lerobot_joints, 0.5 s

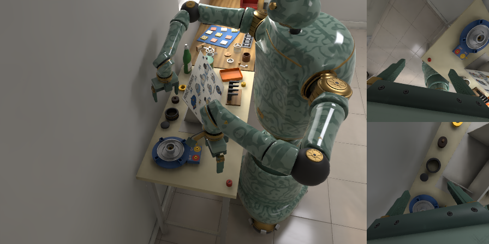R joints 109 34 -115 93 -117 94 -71, 530 -218 215, 3 -17 -98, -98 -18 0, 94. L joints 107 51 -95 114 130 -109 97, 448 226 288, 0 0 -100, 0 -100 0, 110. Torso joints 307. Base. Camera 643 772 1102, -12 -67 -74, -96 26 -7
{"right_j1.pos": 109.4, "right_j2.pos": 33.7, "right_j3.pos": -114.6, "right_j4.pos": 92.6, "right_j5.pos": -116.7, "right_j6.pos": 93.9, "right_j7.pos": -71.4, "right_grip.pos": 86, "left_j1.pos": 106.5, "left_j2.pos": 51.4, "left_j3.pos": -94.7, "left_j4.pos": 113.7, "left_j5.pos": 130.3, "left_j6.pos": -108.8, "left_j7.pos": 97.0, "left_grip.pos": 100, "t1.pos": 307.5, "forward.pos": 0.0, "left.pos": 0.0, "turn_left.pos": 0.0}

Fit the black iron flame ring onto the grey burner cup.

{"right_j1.pos": 95.9, "right_j2.pos": 44.5, "right_j3.pos": -112.2, "right_j4.pos": 91.9, "right_j5.pos": -117.6, "right_j6.pos": 81.2, "right_j7.pos": -57.2, "right_grip.pos": 86, "left_j1.pos": 106.6, "left_j2.pos": 51.4, "left_j3.pos": -94.7, "left_j4.pos": 113.8, "left_j5.pos": 130.3, "left_j6.pos": -108.8, "left_j7.pos": 97.1, "left_grip.pos": 100, "t1.pos": 307.4, "forward.pos": 0.0, "left.pos": 0.0, "turn_left.pos": 0.0}
